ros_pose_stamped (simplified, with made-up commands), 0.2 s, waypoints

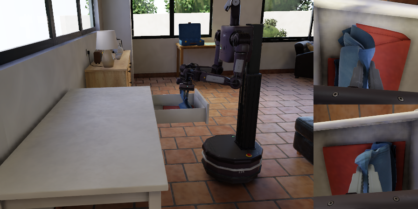R 443 -92 142, 11 -6 -99, -99 2 -11, 8. L 449 108 143, 11 5 -99, 99 -2 11, 8. Base. Camera 830 2126 771, -7 -95 -31, -100 8 -2
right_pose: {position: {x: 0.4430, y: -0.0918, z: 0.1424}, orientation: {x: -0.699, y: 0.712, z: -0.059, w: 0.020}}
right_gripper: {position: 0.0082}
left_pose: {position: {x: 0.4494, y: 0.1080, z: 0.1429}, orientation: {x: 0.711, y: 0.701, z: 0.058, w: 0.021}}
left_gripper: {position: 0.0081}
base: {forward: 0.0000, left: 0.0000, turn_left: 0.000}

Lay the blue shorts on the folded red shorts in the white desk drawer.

right_pose: {position: {x: 0.4599, y: -0.0925, z: 0.1297}, orientation: {x: -0.700, y: 0.713, z: -0.052, w: 0.012}}
right_gripper: {position: 0.0044}
left_pose: {position: {x: 0.4666, y: 0.1086, z: 0.1302}, orientation: {x: 0.711, y: 0.701, z: 0.050, w: 0.015}}
left_gripper: {position: 0.0047}
